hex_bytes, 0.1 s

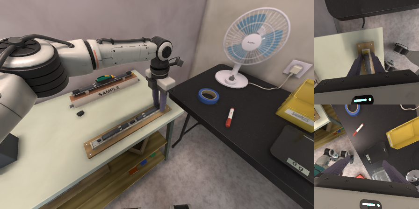R 471 138 217, 0 100 0, 100 0 5, 128. L 9 404 382, 0 100 -1, 60 0 -80, 37. Base. Camera 438, 0 72 69, 100 0 0

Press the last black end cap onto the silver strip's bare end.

8008008008008008000007EA7F2794800800800B6E800800800
